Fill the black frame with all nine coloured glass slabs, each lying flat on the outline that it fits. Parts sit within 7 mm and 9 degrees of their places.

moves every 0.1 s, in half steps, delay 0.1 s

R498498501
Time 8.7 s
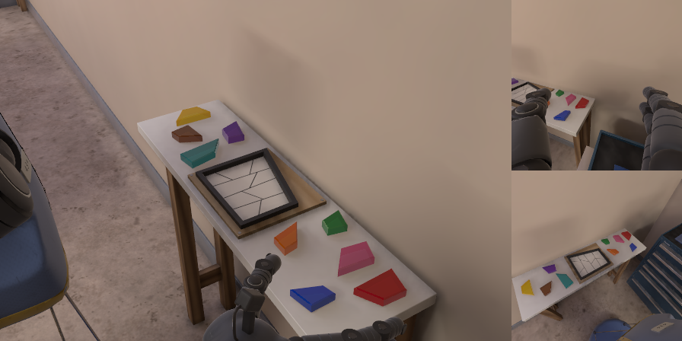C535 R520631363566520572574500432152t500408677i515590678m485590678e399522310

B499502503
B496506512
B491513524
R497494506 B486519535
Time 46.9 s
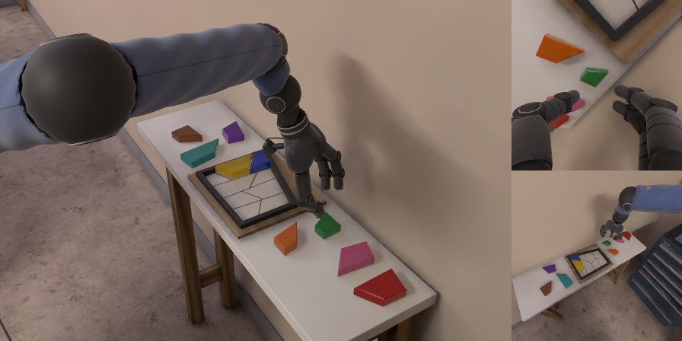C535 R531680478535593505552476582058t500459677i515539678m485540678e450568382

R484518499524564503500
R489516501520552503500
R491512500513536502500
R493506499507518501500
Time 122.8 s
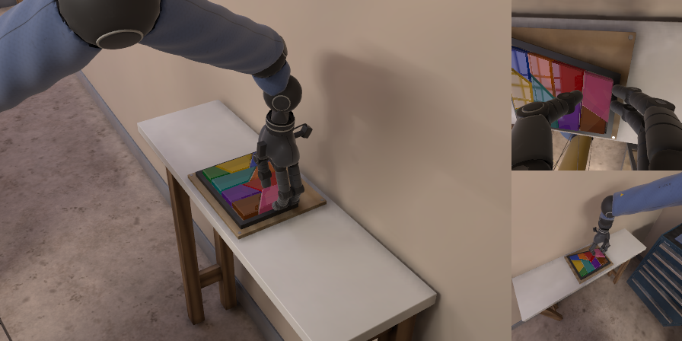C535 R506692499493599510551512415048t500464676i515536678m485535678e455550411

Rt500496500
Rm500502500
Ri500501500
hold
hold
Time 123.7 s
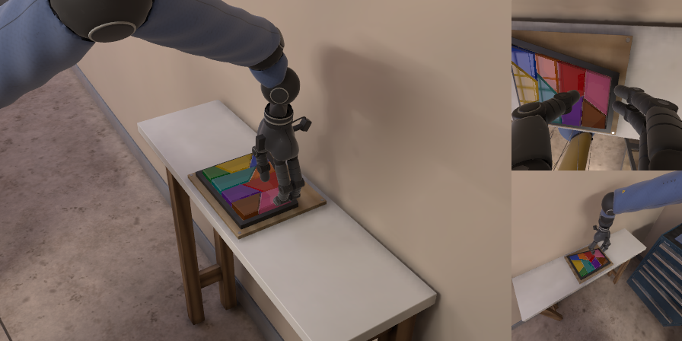C535 R506687499496599510551511415061t500458676i515541678m485541678e453547410

R464416512499500478500
R454418520500500475500i500505500m500505500
R447428524500502475500
R445436525500502475500
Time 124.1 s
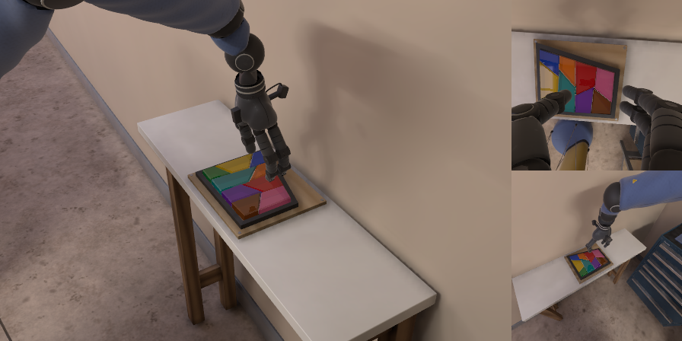C535 R499670502514599511551502414086t500445676i515553678m485553678e442536406

R454452520499500478500e484492483
R465466514501500484500e505518475
R480480509502500490500e509518482
R490488503500500496500e504508495
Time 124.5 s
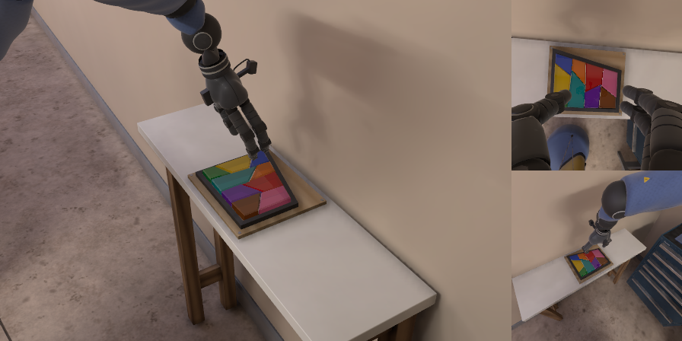C535 R490660506529595511550495414086t500444676i515554678m485553678e436532402

hold
hold
R496496500
hold
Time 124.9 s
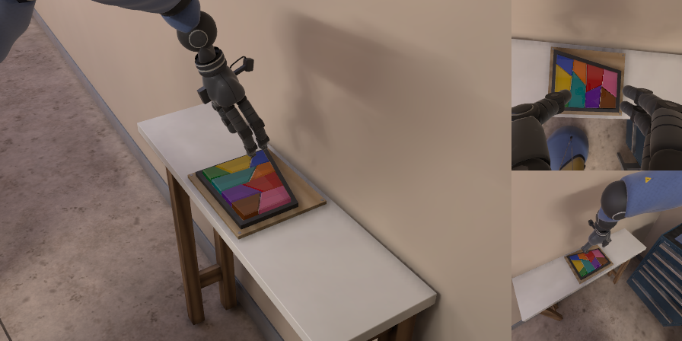C535 R490660507530595510550494414086t500444676i515554678m485553678e436532402

hold
hold
hold
hold
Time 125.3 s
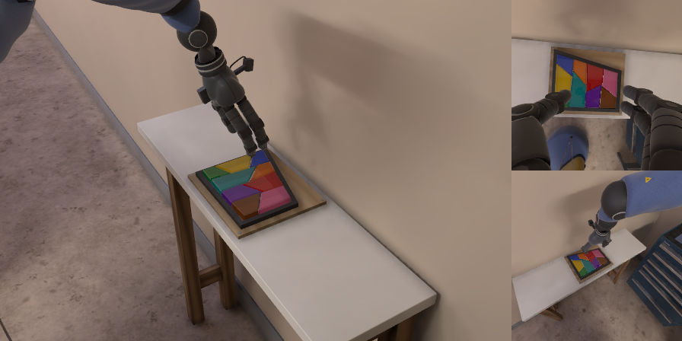C535 R490660507529595510550494414086t500444676i515554678m485553678e436532402

hold
hold
hold
hold
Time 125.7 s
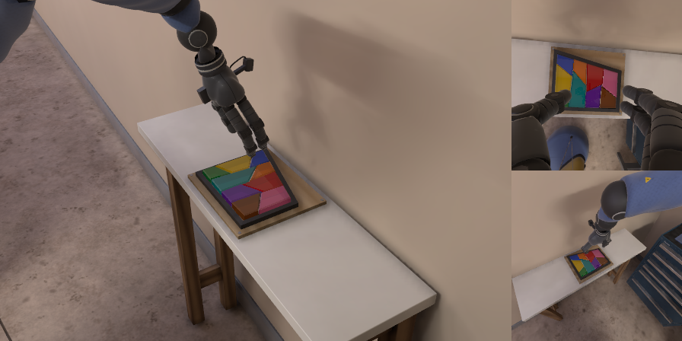C535 R490660507529595510550494414086t500444676i515554678m485553678e436532402

done
